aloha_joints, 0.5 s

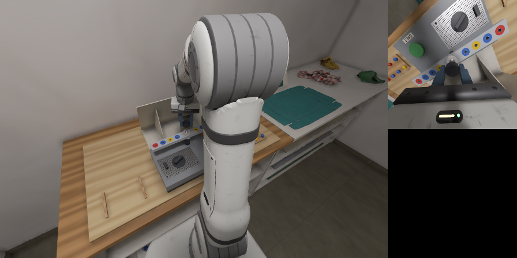R joints 15 7 115 0 58 -167, 468 -110 203, 1 0 -100, 48 88 0, 33. Torso joints 504. Base. Camera -4 110 660, 64 -35 -69, -48 -88 0
[0.263, 0.119, 2.000, -0.001, 1.015, -2.908, 0.30, 0.504, 0.000, 0.000, 0.000]

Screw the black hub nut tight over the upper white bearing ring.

[0.262, 0.124, 2.014, -0.003, 0.989, -2.925, 0.20, 0.504, 0.000, 0.000, 0.000]
